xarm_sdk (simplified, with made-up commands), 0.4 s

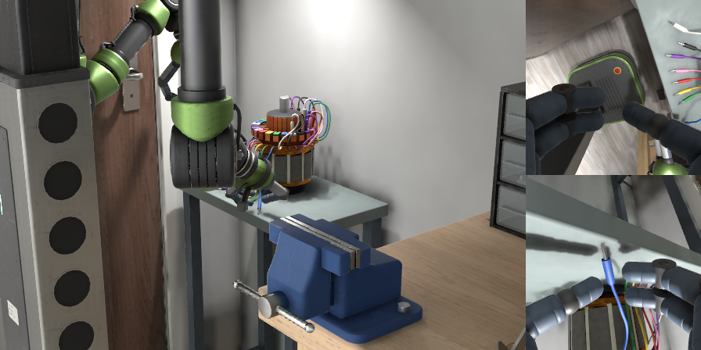R 398 82 25, 47 49 -73, -67 74 6, 15, tips 0 -17 130, 12 15 130, -12 16 130. L 334 272 209, -18 8 -98, 86 -47 -19, 13, tips 0 16 130, 12 -14 131, -12 -14 131. Base. Camera -619 -1354 672, 55 77 -32, 81 -59 -1
right.set_servo_cartesian([398.4, 81.8, 25.1, 175.0, 42.7, -140.9])
right.set_gripper_position(104)
right.move_thumb(0.0, -16.9, 129.7)
right.move_index(11.5, 15.2, 130.5)
right.move_middle(-11.5, 15.9, 130.2)
left.set_servo_cartesian([334.3, 272.4, 208.9, -168.9, 0.7, 61.7])
left.set_gripper_position(90)
left.move_thumb(0.0, 16.0, 129.7)
left.move_index(11.5, -14.4, 130.8)
left.move_middle(-11.5, -14.4, 130.8)
base.move(0.0, 0.0, 0.0)

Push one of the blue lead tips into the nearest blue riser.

right.set_servo_cartesian([404.0, 83.5, 18.8, 172.8, 43.2, -139.7])
right.set_gripper_position(107)
right.move_thumb(0.0, -17.1, 129.8)
right.move_index(11.5, 15.3, 130.4)
right.move_middle(-11.5, 15.6, 130.2)
left.set_servo_cartesian([334.4, 272.4, 208.9, -168.9, 0.8, 61.7])
left.move_thumb(0.0, 16.2, 130.0)
left.move_index(11.5, -14.5, 130.7)
left.move_middle(-11.5, -14.5, 130.7)
base.move(-0.1, 0.0, 0.0)
